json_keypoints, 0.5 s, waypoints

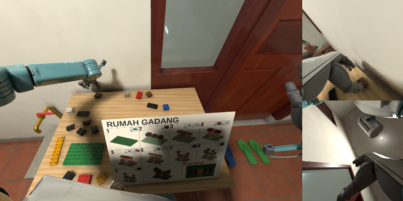R 377 -242 430, 90 21 38, -43 54 72, 96, tips 15 -12 123, 21 106 124, 4 106 125. L 587 429 89, 25 -1 -97, -5 -100 0, 52, tips 15 -13 124, 21 -80 125, 4 -80 125. Base. Head 10 52. Camera 154 13 585, 61 10 -78, 17 -99 0
{"right": {"points": [268.6, -268.0, 384.4, 401.7, -273.6, 388.2, 351.4, -210.8, 471.8], "thumb": [15.0, -11.9, 123.1], "index": [21.2, 105.7, 124.2], "middle": [4.1, 106.2, 125.3]}, "left": {"points": [556.8, 430.6, 205.5, 585.6, 393.1, 89.5, 589.0, 464.8, 89.4], "thumb": [15.1, -13.4, 124.1], "index": [21.1, -80.0, 125.2], "middle": [4.2, -80.5, 125.0]}, "base": [0.0, 0.0, 0.000], "head": [0.166, 0.899]}

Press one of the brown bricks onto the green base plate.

{"right": {"points": [268.9, -267.8, 384.3, 402.0, -273.4, 388.2, 351.7, -210.6, 471.7], "index": [21.2, 105.6, 124.3], "middle": [4.0, 106.1, 125.3]}, "left": {"points": [557.3, 430.9, 152.5, 586.4, 395.4, 36.4, 589.1, 463.7, 36.4], "thumb": [15.1, -16.4, 124.2], "index": [21.1, -77.0, 125.2], "middle": [4.3, -78.5, 125.0]}, "base": [-0.1, -0.2, 0.000]}
